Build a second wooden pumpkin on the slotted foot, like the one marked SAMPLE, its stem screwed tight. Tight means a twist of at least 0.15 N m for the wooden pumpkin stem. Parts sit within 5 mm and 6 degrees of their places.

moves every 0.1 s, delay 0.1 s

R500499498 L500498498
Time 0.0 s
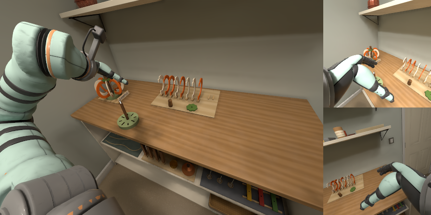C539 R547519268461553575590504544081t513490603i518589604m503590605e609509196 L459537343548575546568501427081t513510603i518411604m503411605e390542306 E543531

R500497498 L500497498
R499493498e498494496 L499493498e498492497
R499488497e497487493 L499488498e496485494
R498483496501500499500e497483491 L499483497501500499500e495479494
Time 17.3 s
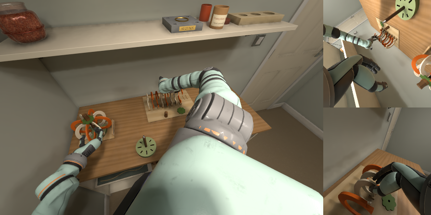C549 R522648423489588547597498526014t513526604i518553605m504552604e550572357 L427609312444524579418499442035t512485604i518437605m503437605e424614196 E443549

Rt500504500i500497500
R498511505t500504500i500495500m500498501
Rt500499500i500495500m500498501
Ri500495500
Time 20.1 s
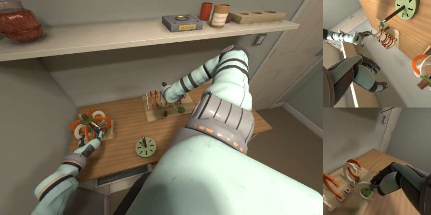C549 R525636389484587546594500535003t512528605i519541605m504545605e562550352 L427609311444525579418498443035t512485604i518437605m503437605e424614194 E443549

R459499458499485500500
R451502464500484500500
R447503469500483500500
R446504473500482501500
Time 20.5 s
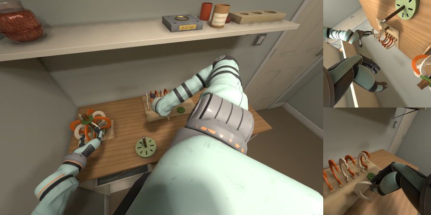C549 R506636372475588540584499555003t512528605i519541605m504545604e559559353 L427609311444525579418498442035t512485604i518437605m503437605e424614194 E443549

R446505475500481501500
R445505476500480501500
R445506477500479501500
R446506476501478501500
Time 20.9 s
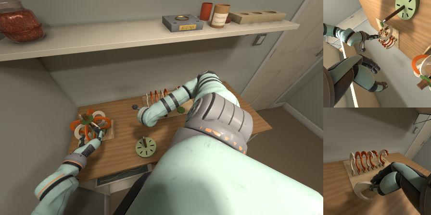C549 R482639361464588531564499577003t512528605i519541605m504545604e548575354 L427609311444525579418498442035t512485604i518437605m503437605e424614194 E443549

R449506474501476501500
R456506471500474501500
R464504468500473501500e475496504
R473502466500473501500e475486508
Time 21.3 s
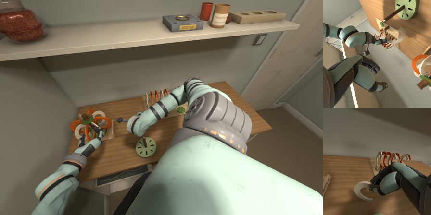C549 R460643349455588517532499595003t512528605i519541605m504545604e535583353 L427609311444525579418498442035t512485604i518437605m503437605e425614194 E443549

R481501465500474501500e478482509
R488500464499474501500e480481508
R493499464499473501500e483479508
R498499466499473500500t504508498m500498499e480475508
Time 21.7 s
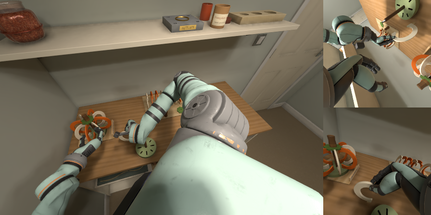C549 R452644333451587498493498600003t512528605i519541605m504545604e524577356 L427609311444525579418498442035t512485604i518437605m503437605e425614194 E443549

R503497468499473500500e478469508
R509496472499474500500e477466506
R515496477499474500500e482465505
R521496486499475500500e490465504
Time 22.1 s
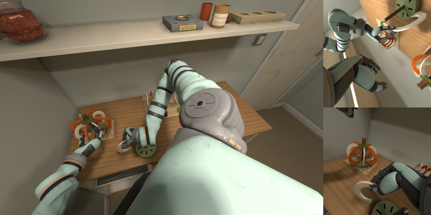C549 R454643320455587479454498589003t513527605i519541605m504544604e515565359 L427609311444525579418498442035t512485604i518437605m503437605e425614194 E443549

R526496493500476500500e500466505
R527498500500480499500e509473504
R526501504499484499500e513480503
R519504504499489499500
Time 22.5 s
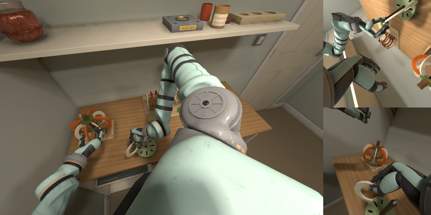C549 R465643317464587465428497569003t514527605i519541605m504544604e514552361 L427609311444525579418498443035t512485604i518437605m503437605e425614194 E443549

R512506503499494499500
R505504502
hold
Rt499509498
